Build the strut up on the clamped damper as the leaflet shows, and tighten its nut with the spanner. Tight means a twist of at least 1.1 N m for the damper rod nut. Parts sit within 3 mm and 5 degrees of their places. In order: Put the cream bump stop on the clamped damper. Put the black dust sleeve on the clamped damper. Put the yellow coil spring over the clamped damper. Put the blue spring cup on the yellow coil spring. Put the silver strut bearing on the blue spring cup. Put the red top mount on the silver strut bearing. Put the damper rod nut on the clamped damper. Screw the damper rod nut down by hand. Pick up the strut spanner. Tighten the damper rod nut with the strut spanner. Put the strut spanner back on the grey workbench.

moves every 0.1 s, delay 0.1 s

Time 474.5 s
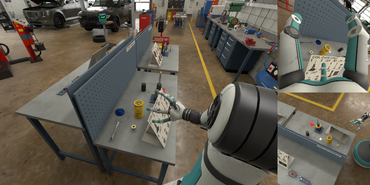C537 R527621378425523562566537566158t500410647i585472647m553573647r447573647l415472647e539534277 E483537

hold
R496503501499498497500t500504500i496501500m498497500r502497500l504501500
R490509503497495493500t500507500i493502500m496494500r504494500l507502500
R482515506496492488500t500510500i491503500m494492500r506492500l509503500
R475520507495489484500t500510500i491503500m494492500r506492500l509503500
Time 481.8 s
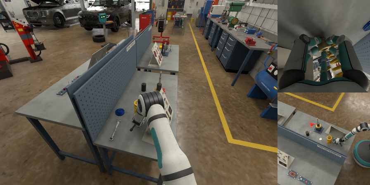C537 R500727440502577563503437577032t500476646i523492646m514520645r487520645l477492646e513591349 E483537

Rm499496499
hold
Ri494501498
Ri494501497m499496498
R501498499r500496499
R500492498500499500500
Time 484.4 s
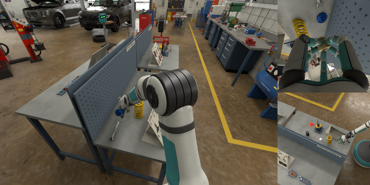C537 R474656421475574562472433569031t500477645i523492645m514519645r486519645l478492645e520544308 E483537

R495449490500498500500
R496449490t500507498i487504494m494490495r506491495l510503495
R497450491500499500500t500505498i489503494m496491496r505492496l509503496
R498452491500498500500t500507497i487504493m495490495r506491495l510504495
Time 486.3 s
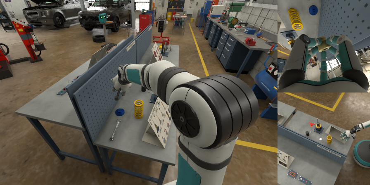C537 R469614412472575561468433568031t500477645i523492646m515519645r486519645l478492645e528536286 E483537

B499493502
B497485505
R504498499 B495476508
B493467511
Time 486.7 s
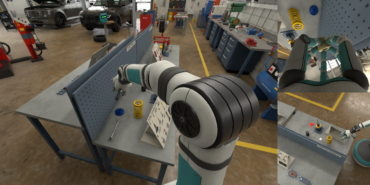C537 R470614412472575561468434568031t500477645i523492646m515519645r486519645l478492645e528536286 E483537

B492460513
B491453515
B490447518
B489443519
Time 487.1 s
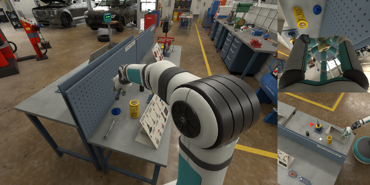C537 R470613412472575561468433568031t500477645i523492646m515519645r486519645l478492645e526536286 E483537

B489439520
B488436521
B488435522
B488434522
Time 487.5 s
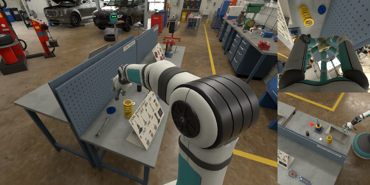C537 R470614412472575561468433568031t500477645i523492646m515519645r486519645l478492645e525536286 E483537

B488435522
B488437521
B489440520
Ri488503494 B489444519
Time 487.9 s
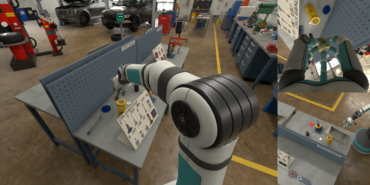C537 R469613412472575561468433568031t500477645i523492646m515519645r486519645l478492645e524536286 E483537

B490450517
B491456515
B493463512
B494470510
